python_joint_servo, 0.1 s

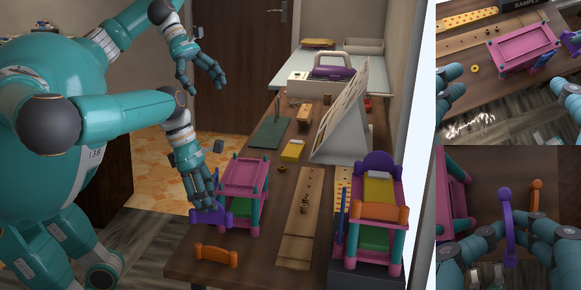R joints 98 81 -74 131 -112 81 -6, 479 -243 109, 38 -10 -92, -15 -99 5, 1, tips 0 -9 144, 12 9 146, -12 9 146. L joints 143 74 -89 139 -100 59 -16, 429 41 293, 56 -38 -74, -55 -84 2, 91, tips 0 54 146, 12 -54 146, -12 -54 147. Torso joints 411. Base. Camera 611 -1115 599, -12 92 -37, 99 13 -1
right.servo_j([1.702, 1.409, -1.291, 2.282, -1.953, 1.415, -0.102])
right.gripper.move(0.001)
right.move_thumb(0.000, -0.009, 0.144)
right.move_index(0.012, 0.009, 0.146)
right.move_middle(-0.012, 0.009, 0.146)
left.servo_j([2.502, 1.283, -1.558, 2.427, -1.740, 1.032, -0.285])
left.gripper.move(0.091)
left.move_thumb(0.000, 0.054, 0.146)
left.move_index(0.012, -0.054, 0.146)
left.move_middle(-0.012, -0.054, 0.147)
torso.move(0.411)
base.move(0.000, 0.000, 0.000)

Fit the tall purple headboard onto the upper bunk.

right.servo_j([1.750, 1.438, -1.235, 2.319, -1.916, 1.433, -0.092])
right.gripper.move(0.000)
right.move_thumb(0.000, 0.026, 0.117)
right.move_index(0.012, -0.021, 0.127)
right.move_middle(-0.012, -0.021, 0.128)
left.servo_j([2.473, 1.309, -1.572, 2.371, -1.685, 1.046, -0.288])
left.gripper.move(0.084)
left.move_thumb(0.000, 0.047, 0.146)
left.move_index(0.012, -0.051, 0.146)
left.move_middle(-0.012, -0.050, 0.147)
